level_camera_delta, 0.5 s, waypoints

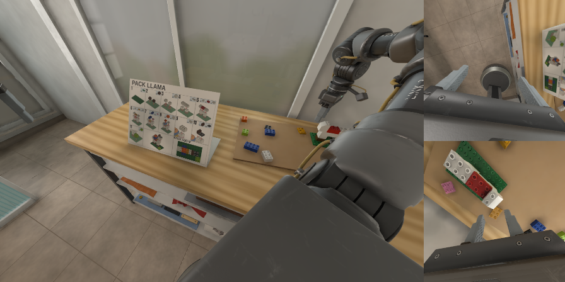R 499 361 550, 0 100 0, -79 0 -61, 44. L -484 186 243, 0 100 0, 78 0 63, 110. Base. Head -39 43. Camera 488, 0 68 73, 100 0 0

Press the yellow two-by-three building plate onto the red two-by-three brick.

R483543528500565501503 L500500500 E501500
